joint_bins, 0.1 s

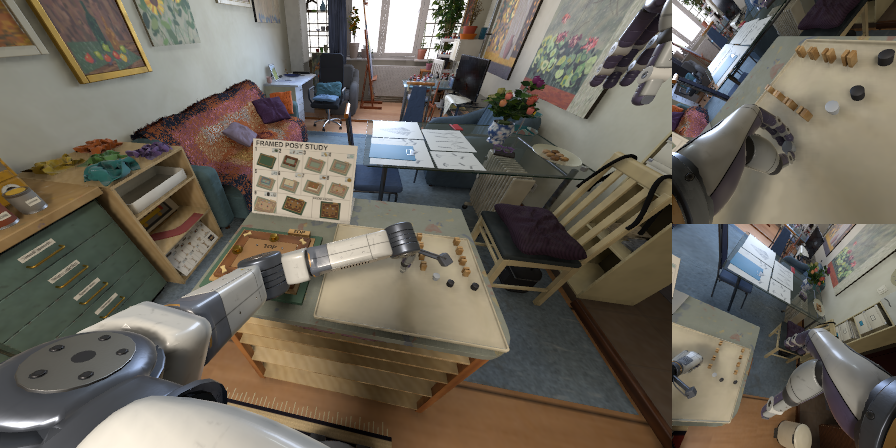R joints 125 30 -80 74 -94 98 -137, 591 -161 543, 0 0 -100, 100 0 0, 96, tips 15 -12 123, 21 106 124, 4 106 125, -13 107 122, -28 104 102. L joints 51 17 -61 88 23 -78 52, 620 25 35, 0 0 -100, -100 10 0, 14, tips 14 -32 125, 25 -60 126, 7 -61 126, -10 -40 58, -21 -40 53. Torso joints 720. Base. Head 25 41. Camera 127 35 599, 68 32 -66, 42 -91 0

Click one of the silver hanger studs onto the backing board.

128 128 128 128 128 128 128 255 128 128 128 128 128 128 128 128 128 128 128 128 128 128 128 132 128 131 132 132 121 126 0 128 128 128 128 128 128 128 128 128 128 128 128 128 128 128 128 128 128 128 128 128
